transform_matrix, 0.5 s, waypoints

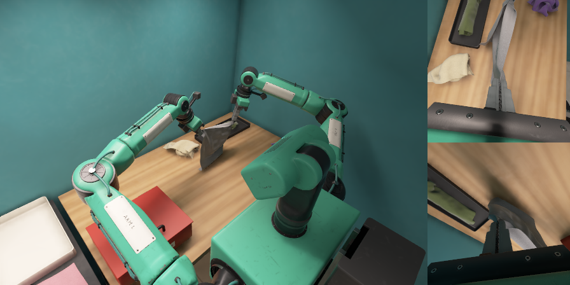R 582 -407 223, 15 16 -98, -80 60 -3, 2. L 585 -189 236, 3 -53 -84, -100 0 -3, 2. Base. Camera -63 374 841, 56 -56 -61, -69 -72 3
right matrix: -0.584 -0.797 0.155 0.582 -0.782 0.604 0.158 -0.407 -0.219 -0.029 -0.975 0.223; gripper: 0.002
left matrix: -0.016 -0.999 0.028 0.585 -0.845 -0.001 -0.534 -0.189 0.534 -0.032 -0.845 0.236; gripper: 0.002
base: 0.000 0.000 0.000

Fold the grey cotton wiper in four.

right matrix: -0.462 -0.880 0.109 0.510 -0.871 0.474 0.128 -0.394 -0.164 -0.036 -0.986 0.163; gripper: 0.004
left matrix: -0.070 -0.990 0.118 0.505 -0.847 -0.004 -0.532 -0.176 0.527 -0.138 -0.838 0.171
